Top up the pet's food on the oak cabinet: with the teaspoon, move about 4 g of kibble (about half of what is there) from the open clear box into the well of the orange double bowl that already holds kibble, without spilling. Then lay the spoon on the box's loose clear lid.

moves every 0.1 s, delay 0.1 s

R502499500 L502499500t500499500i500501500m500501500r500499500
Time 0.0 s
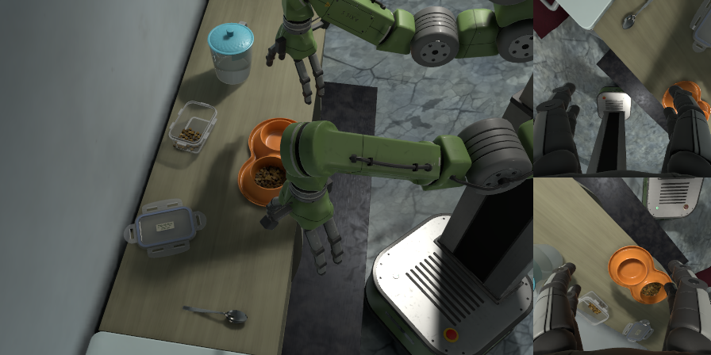C555 R515734487500600500560500420126t518426647i518574647m482574647r482426647e587699482 L517721377500600500440500580126t518574647i518426647m482426647r482574647e591678388

R498499500502498502500t500506500i500494500m500494500r500506500 L501500498499500502500t500494500i500506500m500506500r500494500
R491498500505495504500t500512500i500489500m500489500r500511500 L499502496497500505500t500488500i500512500m500512500r500488500
R484497500508492506500t500511500i500489500m500489500r500511500 L497505494495499509500t500489500i500512500m500512500r500488500
R479497499511490508500t500509499i500490499m500490499r500510499 L495507493494498512500t500491500i500511500m500511500r500489500
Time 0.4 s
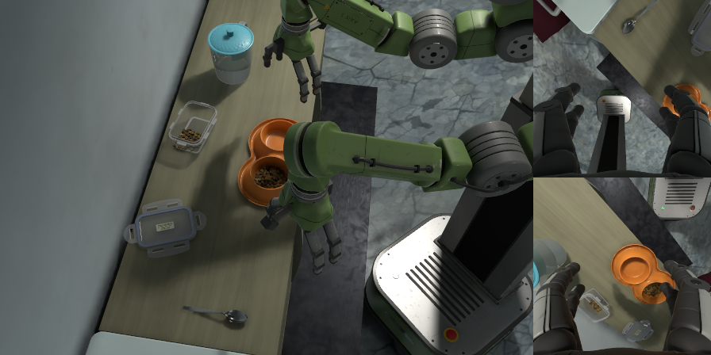C555 R511733487495600506565508424111t518437647i518563647m482563647r482437647e585701481 L515722375494600496440499580109t518563647i518437647m482437647r482563647e593682389

R476497499513490510500t500506500i500489500m500489500r500511500 L495508491493498513500t500494500i500511500m500511500r500489500
R475496499515491511500t500505500i500489500m500489500r500511500 L495508490492498513500t500495500i500511500m500511500r500489500
R475496499515492512500t500505500i500488500m500488500r500512500 L495508490492498513500t500495500i500511500m500511500r500489500
R475497498515493513500t500507500i500489500m500489500r500511500 L496509490492497512500t500493500i500511500m500511500r500489500
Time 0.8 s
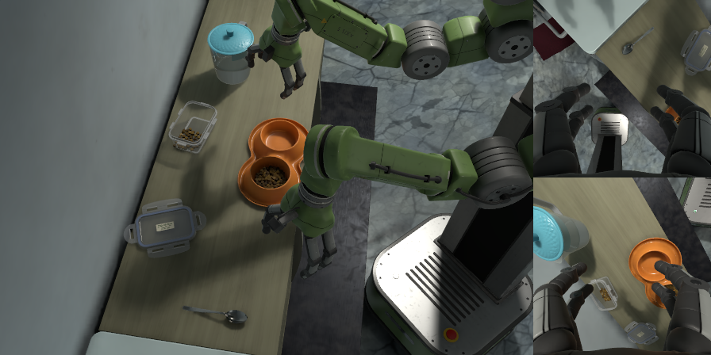C555 R500732488480595524571531437090t518444647i518550647m482550647r482450647e582707478 L512726371476596485438497578089t518555647i518450647m482450647r482550647e598694390

R475497498514494513500t500508500i500489500m500489500r500511500 L496509490491497512500t500492500i500511500m500511500r500489500
R476496499514494514500t500508500i500488500m500488500r500512500 L496508490491496512500t500491500i500512500m500512500r500488500
R476496499514493514500t500509500i500488500m500488500r500512500 L496508489492496513500t500491500i500512500m500512500r500488500
R477496498513493514500t500509500i500488500m500488500r500512500 L496508489492495513500t500491500i500512500m500512500r500488500
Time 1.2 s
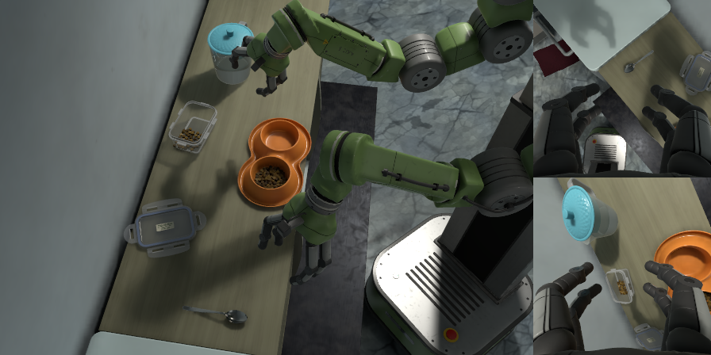C555 R488731487460583539568555452066t518455647i518536647m482536647r482464647e582713475 L509729366461588473435495575065t518545647i518464647m482464647r482536647e604704393

R477496498513493514500t500509500i500488500m500488500r500512500 L497508489492495512500t500492500i500512500m500512500r500488500
R477496498513492515500t500511500i500488500m500488500r500512500 L496508489492494512500t500489500i500513500m500513500r500487500
R478496497512491514500t500512500i500493500m500493500r500507500 L496508489492494512500t500488500i500506500m500506500r500494500
R479496497512491514500t500512500i500494500m500494500r500506500 L497507490492494512500t500488500i500506500m500506500r500494500
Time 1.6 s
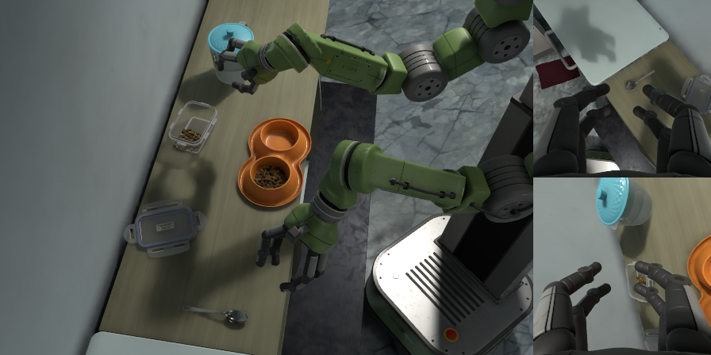C555 R477729487441566547560575471039t518468647i518523647m482523647r482477647e584718474 L506733361450577460430491571038t518532647i518477647m482477647r482523647e610711394

R480495497512490514500t500512500i500496500m500496500r500504500 L497506490492495512500t500487500
R481496496512489513500t500505498i500490497m500490497r500510497 L497506490492495513500t500494498i500511497m500511497r500489497
R482495496512488512500t500517493i500472488m500472488r500528488 L497506491493495513500t500482493i500528488m500528488r500472488
R483496495512488512500t500502500i500499500m500499500r500501500 L498505492493495513500t500496499i500505499m500505499r500495499
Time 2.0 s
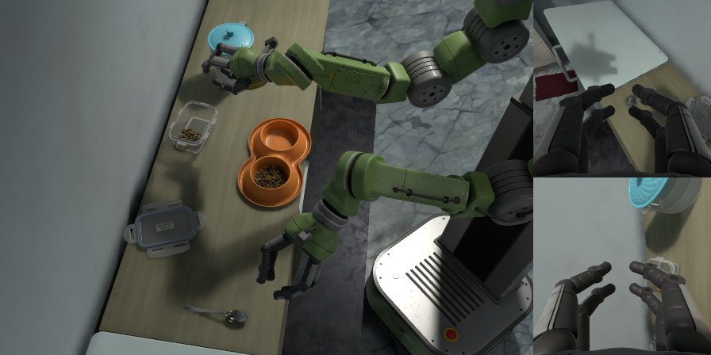C555 R468727485424546546548587493014t518481644i518511643m482511643r482489643e587723474 L504735357442563448426486566012t518518645i518490644m482490644r482510644e615717396

R484496495512488512500t500511498i500489496m500489496r500511496 L498504492493496513500t500501502i500491503m500491503r500509503
R485496494512488511500t500495504i500515506m500512505r500488505 L498503493492497514500
R487496494512487510500t500496502m500510503r500490503 L498502495492498514500
R488497493512487510500 L499502496493499514500
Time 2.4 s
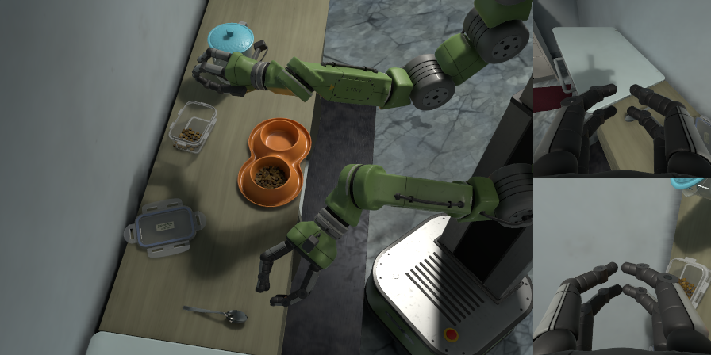C555 R460725482411526538534593515015t518483646i518514646m482514646r482486646e590726475 L502736354434545440427479565020t518518646i518482646m482482646r482518646e620721397

R490497493512487510500i500505501 L498500497493500514500
R491496492513486510500 L498500498493501513500
R493495492513486509500 L497499500492504513500
R495496492513487509500 L497498501492506512500
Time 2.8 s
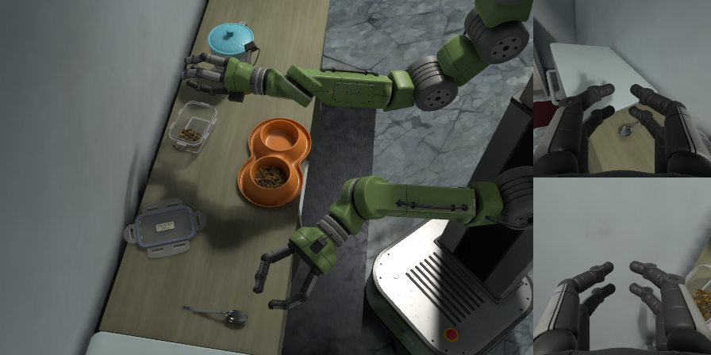C555 R456723478403508523517592536022t518481647i518519647m482519646r482481646e592728477 L500736353426526437432473568021t518519647i518481646m482481646r482519646e624724398

R497495492513487509500 L496497502492507511500
R498495491513487509500 L495496503492508510500
R499494491513487509500 L493497503492510509500
R500494491512487510500 L492497503493512507500
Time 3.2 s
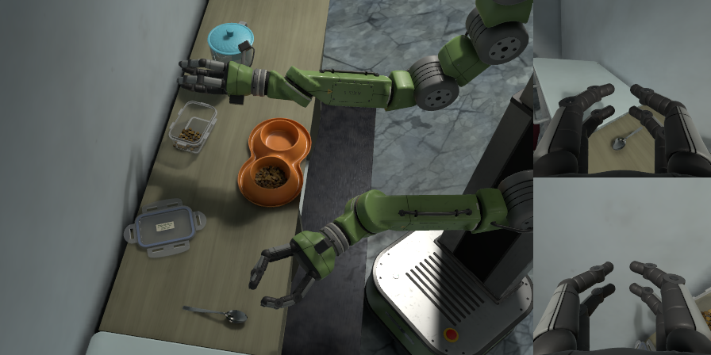C555 R454721474400494506498584554022t518481647i518519647m482519646r482481646e593729479 L497734355417508445445473579021t518519647i518481646m482481646r482519646e626726397

R502493491512486510500 L491496502493513504500
R503492491513486509500 L491496501493513502500
R505491491513487509500 L490496500493514501500
R506490490513487509500 L490495499493514500500
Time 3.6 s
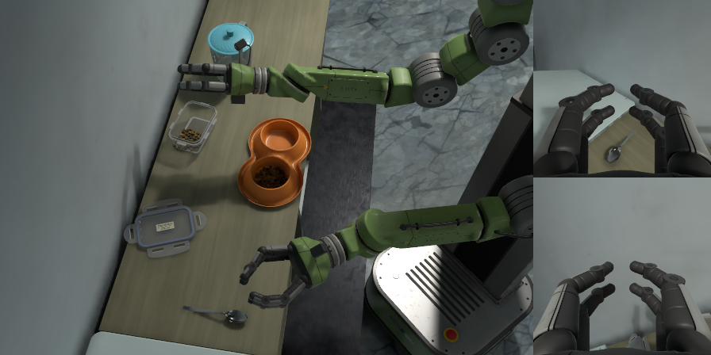C555 R455718470403482485476572565022t518481647i518519647m482519646r482481646e593728480 L492733356408500461461479590021t518519647i518481646m482481646r482519646e626725394

R506489490513487509500 L489494497493514498500
R507489490513486509500 L489493496493513497500
R508489490512486509500 L490491495493513497500
R509489490512486508500 L490489495493514497500
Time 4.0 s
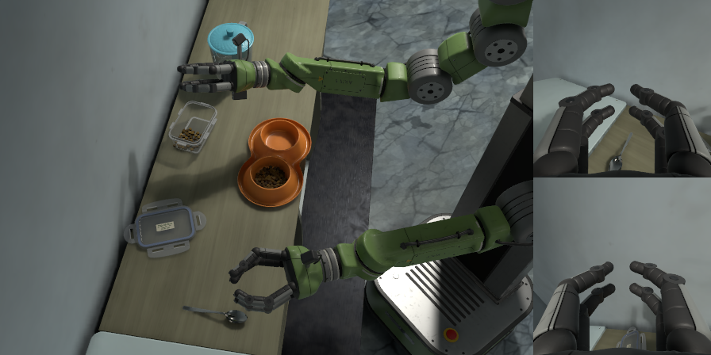C555 R457714465411475463455555570022t518481647i518519647m482519646r482481646e590727482 L487731355402500478478490597021t518519647i518481646m482481646r482519646e623722388

R510487489512486508500 L491487495494514496500
R510487489513486507500 L492486496494514496500
R510487489513485506500 L493484497494514496500
R511486489513485505500 L493482498495514496500
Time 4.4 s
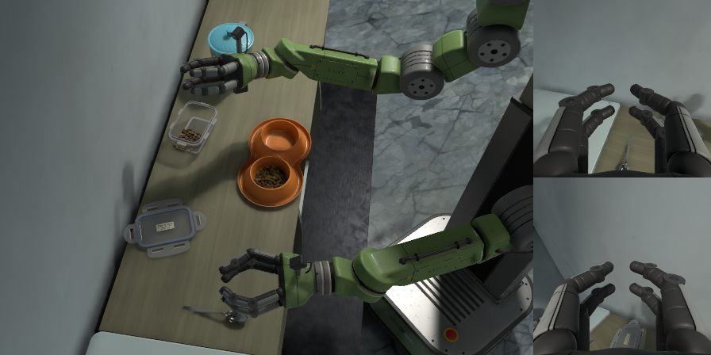C555 R461710460423475442437538568022t518481647i518519647m482519646r482481646e586725484 L483726354400504498498499600021t518519647i518481646m482481646r482519646e618717382

R511486489513485505500 L494482500495513495500
R511486488513484504500 L494481502495513495500
R511486489513484502500 L495481504496513493500
R512486488514485501500 L496481506497513492500
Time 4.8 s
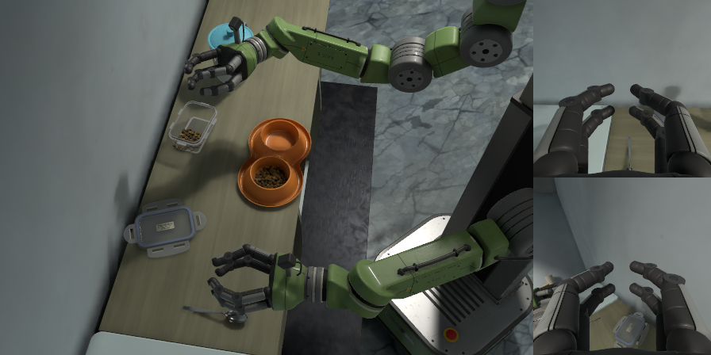C555 R465705455439484423421522558022t518481647i518519647m482519646r482481646e579722487 L480719355402512516516505598021t518519647i518481646m482481646r482519646e612709376

R512486488515486500500 L496482507497511490500
R512486489515486499500 L496484508497508488500
R512485489515487498500 L496485509498505486500
R512485489516488498500 L496488509498502485500
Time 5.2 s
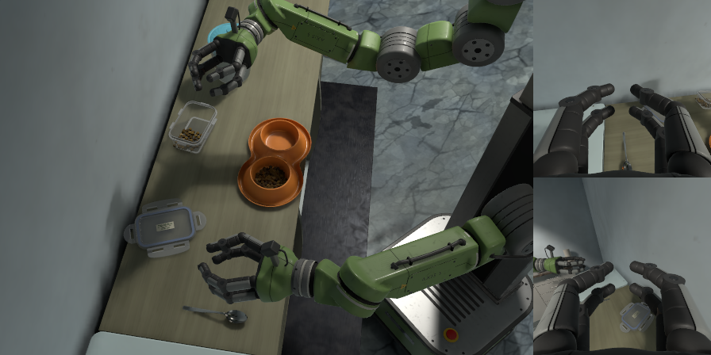C555 R470700450455502411412512545022t518481647i518519647m482519646r482481646e572716489 L477713359408528526529505596021t518519647i518481646m482481646r482519646e606700373

R513485488517488498500 L495488508499498485500
R513485488517488498500 L495487506499495486500
R514484488517489498500 L496488504500493488500
R514484488517490498500 L497490502500492491500
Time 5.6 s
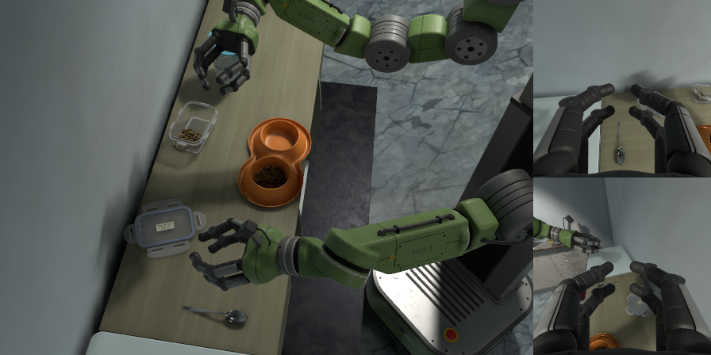C555 R475695445470524408406506533022t518481647i518519647m482519646r482481646e565708489 L475709361414546521524501597021t518519647i518481646m482481646r482519646e601691375

R513486489516491499500 L499493501500494495500
R512488490514492501500
R509492494509495501500 L502498500
R505495497
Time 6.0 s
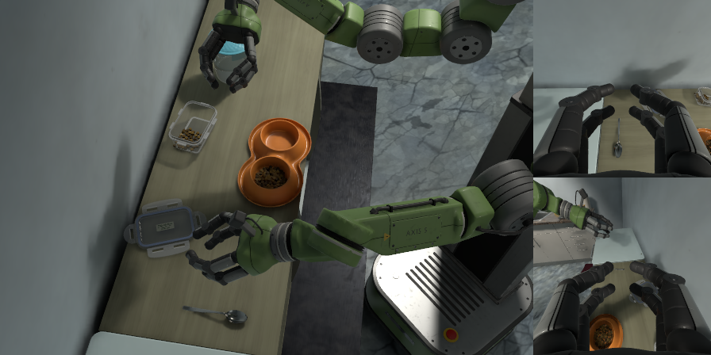C555 R479691442479542412403500523022t518481647i518519647m482519646r482481646e560701488 L474708361415550517519500598021t518519647i518481646m482481646r482519646e600689376

hold
R501499500
hold
hold
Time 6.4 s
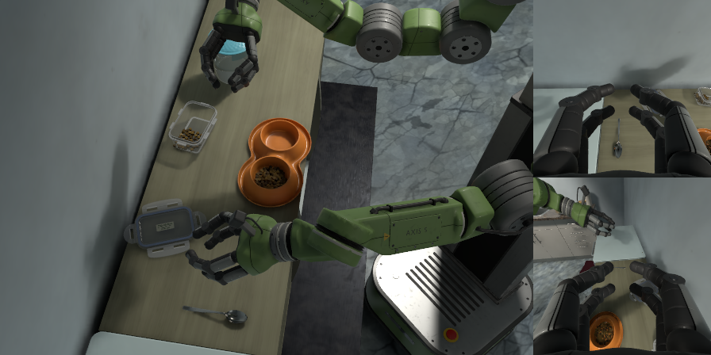C555 R479691442479542412403500523022t518481647i518519647m482519646r482481646e560701488 L474708361415550517519500598021t518519647i518481646m482481646r482519646e600689376

L503499499
R504498499 L504498499
hold
L504498500
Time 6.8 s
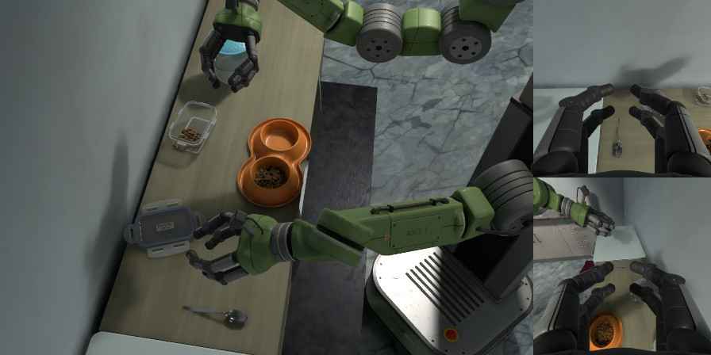C555 R480691442479542412403500523022t518481647i518519647m482519646r482481646e560701488 L474708361415550517519500598021t518519647i518481646m482481646r482519646e600689376

hold
R502499500
hold
R502501500 L502502500
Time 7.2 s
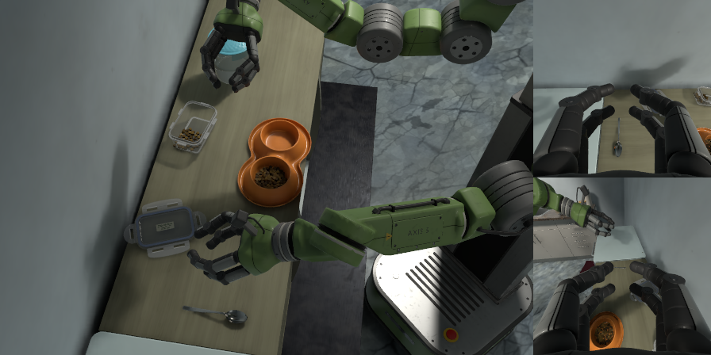C555 R480691442479542412403500523022t518481647i518519647m482519646r482481646e560701488 L475708361415550517519500598021t518519647i518481646m482481646r482519646e600689376

R502506500e498507500 L502506500e498505500
R502513500e498514500 L502513500e498512500
R502519499e498519499 L502519500e498518500
R502522499e499521499 L501522500e499520500
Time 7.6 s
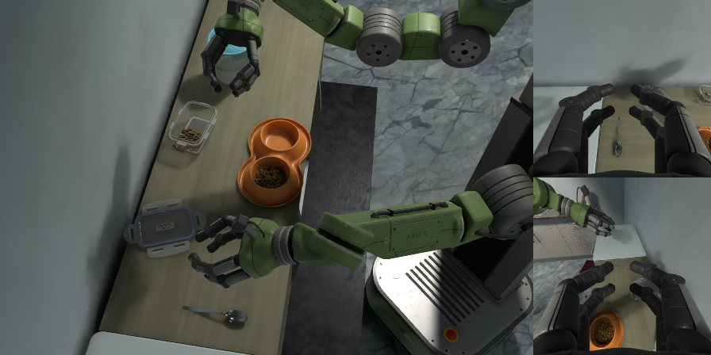C555 R480696442479542412403500523022t518481647i518519647m482519646r482481646e561706488 L475713361415550517519500598021t518519647i518481646m482481646r482519646e600694376

R502527499e500524499 L502527500e499522500
R502525500e499524500 L502525500e499521500
R502522500e498522500 L503521500e499520500
R502520500e498520500 L502519500e499519499
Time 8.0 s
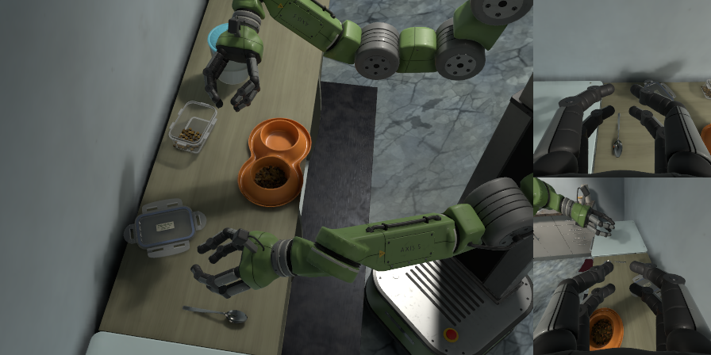C555 R480707442479542412403500523022t518481647i518519647m482519646r482481646e561716487 L474724361415550517519500598021t518519647i518481646m482481646r482519646e600704376

R502519500e498520500 L502519500e498519499
R502519500e498521500 L502520500e498520499
R502520500e498522500 L502520500e499520500
R502521500e498521500 L502521500e499520500
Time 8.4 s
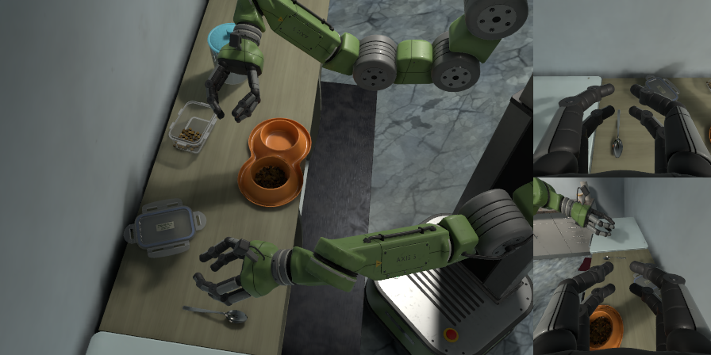C555 R480715442479542412403500523022t518481647i518519647m482519646r482481646e561725488 L474733361415550517519500598021t518519647i518481646m482481646r482519646e600713376

R502521500e498521500 L502521500e499520500
R502521500e498521500 L502521500e499520499
R502520499e498521499 L502520500e499520499
R501520499e498521499 L502520500e499520499
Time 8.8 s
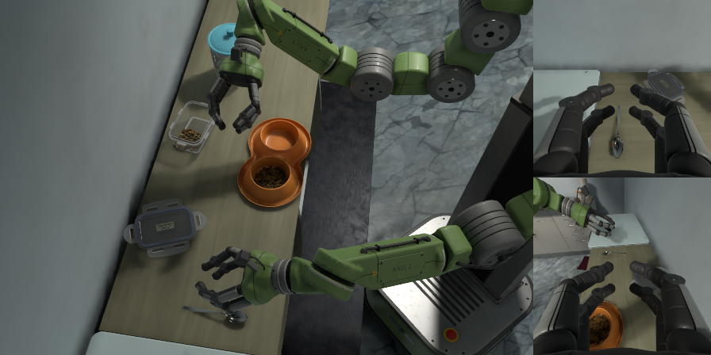C555 R480725442479542412403500523022t518481647i518519647m482519646r482481646e561734487 L474742361415550517519500598021t518519647i518481646m482481646r482519646e600722376

R501520500e498521500 L502520500e499520500
R502521500e498521500 L502520500e499519500
R502520500e498520500 L502519500e499518500
R502518500e498519500 L502518500e499518499
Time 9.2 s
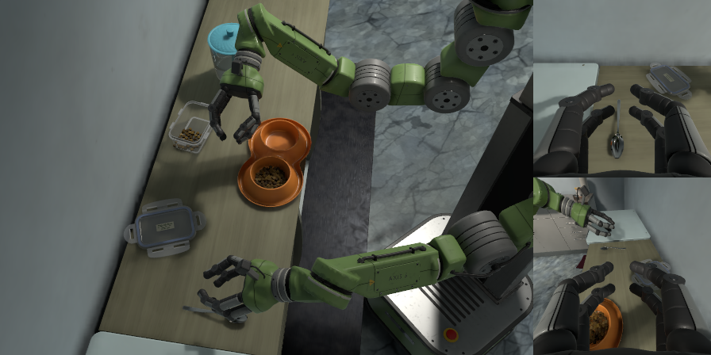C555 R480733442479542412403500523022t518481647i518519647m482519646r482481646e561743487 L474750361415550517519500598021t518519647i518481646m482481646r482519646e600731376

R502513500e497517500 L502514500e498517499
R502508500e496512500 L502508500e498512499
hold
hold
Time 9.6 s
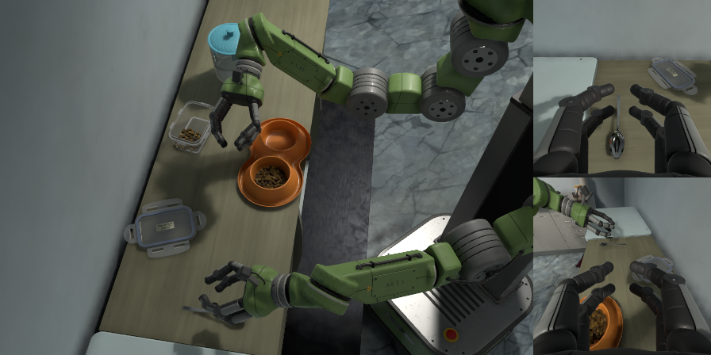C555 R480738442479542412403500523022t518481647i518519647m482519646r482481646e560748488 L474755361415550517519500598021t518519647i518481646m482481646r482519646e600736376

L502499500
hold
hold
L501507499
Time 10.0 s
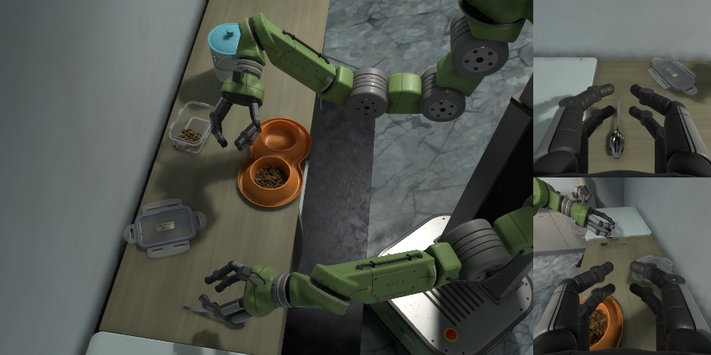C555 R480738442479542412403500523022t518481647i518519647m482519646r482481646e560748488 L475755361415550517519500598021t518519647i518481646m482481646r482519646e600736376

L501515498
L501522497
L501524497
L501524497500501500500
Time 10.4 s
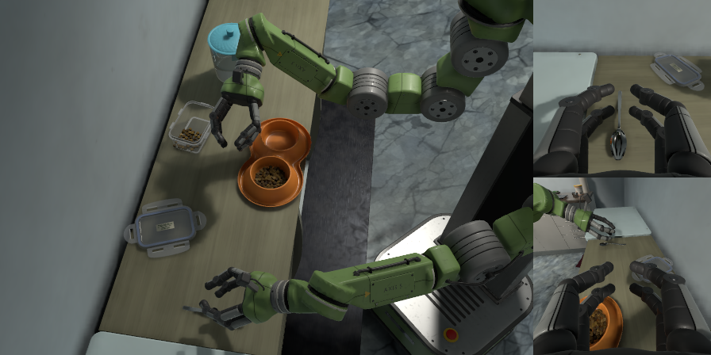C555 R480738442479542412403500523022t518481647i518519647m482519646r482481646e560748488 L474762360415550517519500598021t518519647i518481646m482481646r482519646e600737376

L502522498
L502515498
L502513499
L502508500
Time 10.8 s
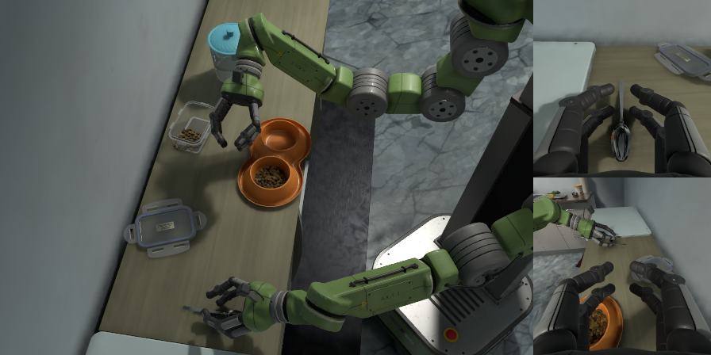C555 R480738442479542412403500523022t518481647i518519647m482519646r482481646e560748488 L474770359415550518520500598021t518519647i518481646m482481646r482519646e600738375

L502506500
L502503500
hold
hold
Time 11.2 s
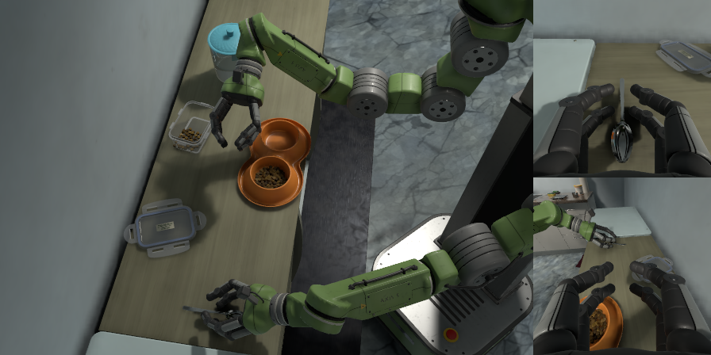C555 R480738442479542412403500523022t518481647i518519647m482519646r482481646e560748488 L474772359415550518520500598021t518519647i518481646m482482646r482519646e600738375

L502499500
L502497500
hold
L501496500
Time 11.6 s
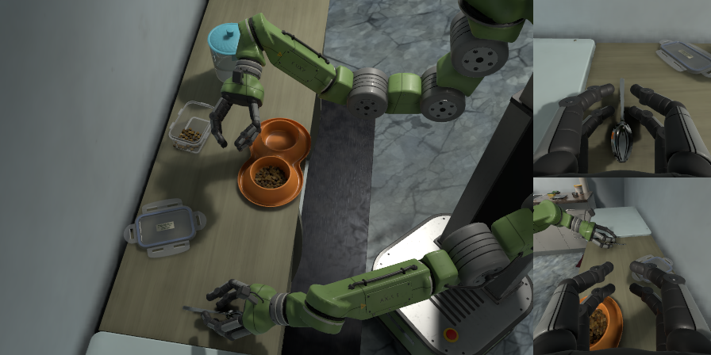C555 R480738442479542412403500523022t518481647i518519647m482519646r482481646e560748488 L474771359415550518520500598021t518519647i518481646m482481646r482519646e600738375

hold
hold
hold
hold
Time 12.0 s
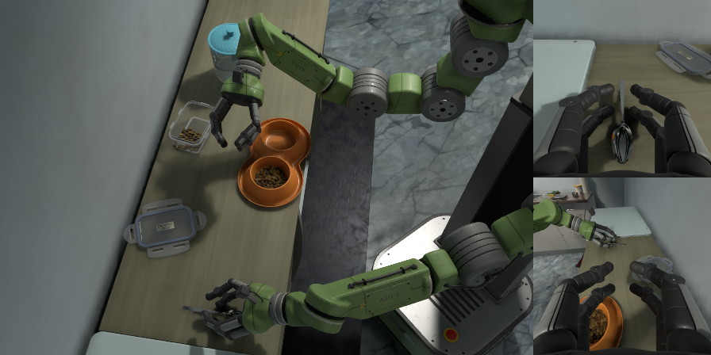C555 R480738442479542412403500523022t518481647i518519647m482519646r482481646e560748488 L474771359415550518520500598021t518519647i518481646m482481646r482519646e600737375

Lm500518494r500482494
Lm500521491r500479491
Lm500520491r500480491
Lm500519489r500481489
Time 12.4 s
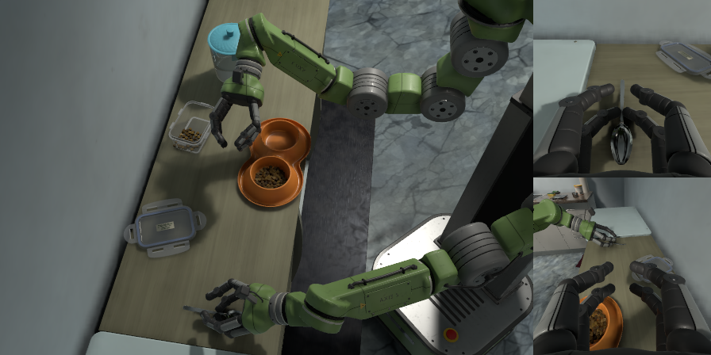C555 R480738442479542412403500523022t518481647i518519647m482519646r482481646e560748488 L473771359415550518520500598021t518519647i518481646m482492643r482508643e600737375

Lm500519489r500481489
L503501500m500517490r500483490
hold
hold
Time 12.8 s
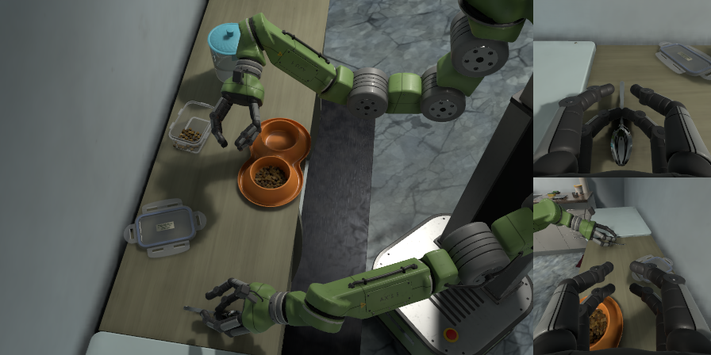C555 R480738442479542412403500523022t518481647i518519647m482519646r482481646e560748488 L473770359415550518520500598021t518519647i518481646m482494642r482506642e600737375

hold
L503498500
L503494500
L502489500
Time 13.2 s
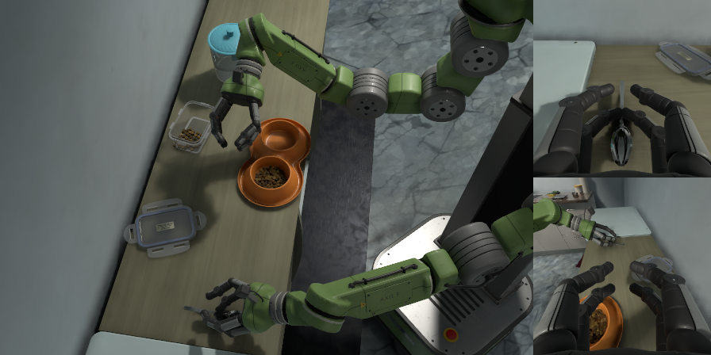C555 R480738442479542412403500523022t518481647i518519647m482519646r482481646e560748488 L474770359415550518520500598021t518519647i518481646m482494642r482506642e600738375

L502487500
L502491500
hold
hold
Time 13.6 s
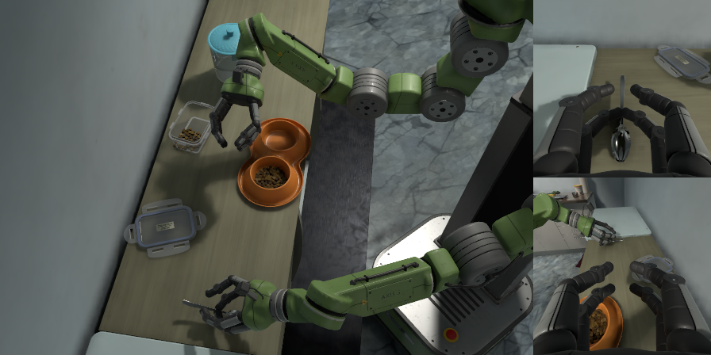C555 R480738442479542412403500523022t518481647i518519647m482519646r482481646e561748488 L474766359415550518520500598021t518519647i518481646m482494642r482506642e600737375

hold
L506497507499504500500
L511496514498509498500
L515496520497513497500
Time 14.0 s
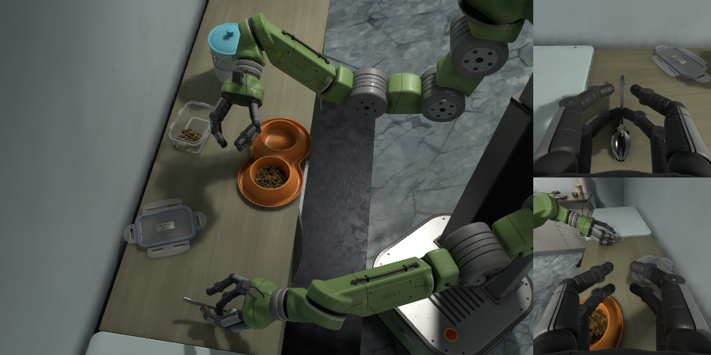C555 R480738442479542412403500523022t518481647i518519647m482519646r482481646e560748488 L475766362417551522526501597021t518519647i518481646m482494642r482506642e600738375

L517495523497515497500
L518495525497516496500
L517495526498517496500
L517497526498517496500
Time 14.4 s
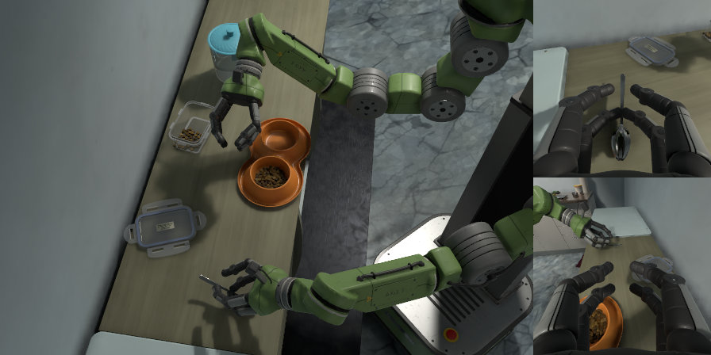C555 R480738442479542412403500523022t518481647i518519647m482519646r482481646e560748488 L482765372426557536546503589021t518519647i518481646m482494642r482506642e601738376

L518499525497517496500
L518500525497517496500
L518502526497517496500
L518503526497517496500
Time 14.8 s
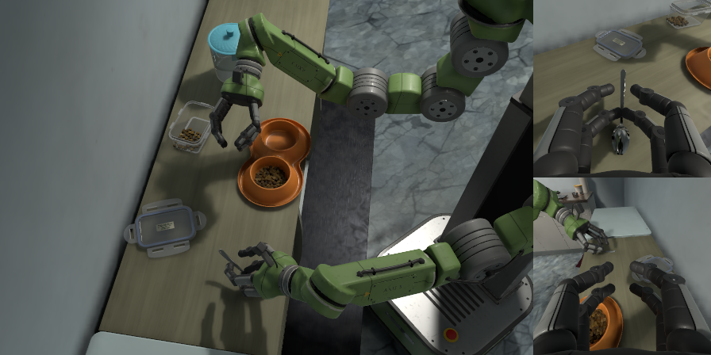C555 R480738442479542412403500523022t518481647i518519647m482519646r482481646e560748488 L489765383439562549565504576021t518519647i518481646m482494642r482506642e600736377

L518503526497517496500
L518502525498516496500
L517503523498515496500
L514505519498512496500
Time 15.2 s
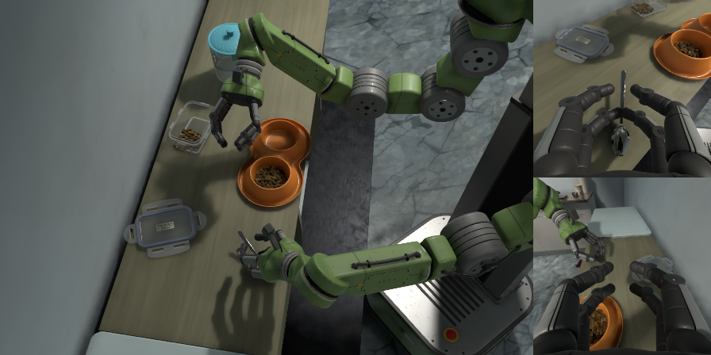C555 R480738442479542412403500523022t518481647i518519647m482519646r482481646e560748488 L496767394455567559581502559021t518519647i518481646m482494642r482506642e598733379

L510506513498508498500
L506505506499504499500
L504505502
hold
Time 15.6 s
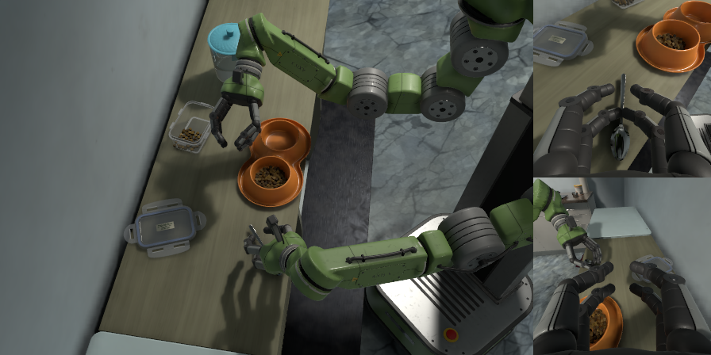C555 R480738442479542412403500523022t518481647i518519647m482519646r482481646e561748488 L498770397461569561585502553021t518519647i518481646m482494642r482506642e597732380

L502502500
L502500500
hold
hold
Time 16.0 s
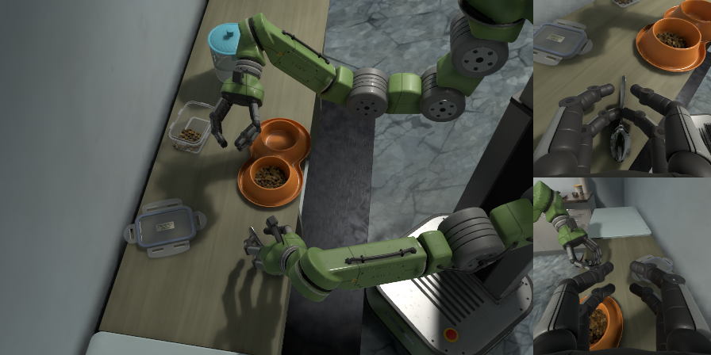C555 R480738442479542412403500523022t518481647i518519647m482519646r482481646e561748488 L498770397461569561585501553021t518519647i518481646m482494642r482506642e597732380

Lm500486502r500514502
Lm500487501r500513501
hold
Lm500488503r500512503
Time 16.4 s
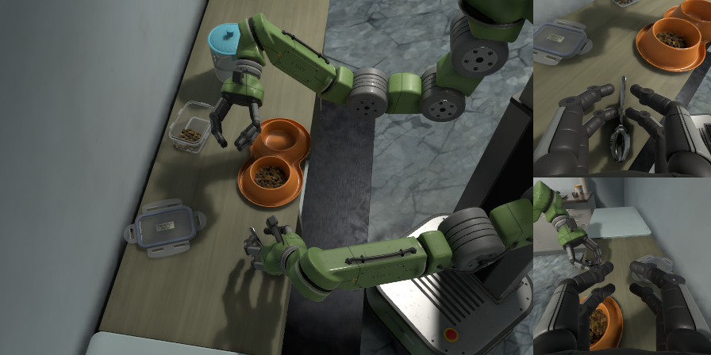C555 R480738442479542412403500523022t518481647i518519647m482519646r482481646e561748488 L498770397461569561585501553021t518519647i518481646m482483643r482517643e597732380

Lm500495503r500505503
Lm500499503r500501503
hold
hold
